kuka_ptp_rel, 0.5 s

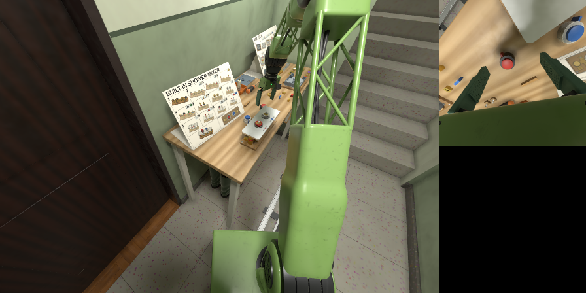R joints 3 37 98 0 44 -39, 867 -44 84, 0 0 -100, -58 82 1, 104. Torso joints 573. Camera 18 197 641, 66 2 -76, 3 -100 0

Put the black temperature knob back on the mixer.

PTP_REL {A1 0.05, A2 2.44, A3 -2.21, A4 -0.49, A5 0.07, A6 -18.94}
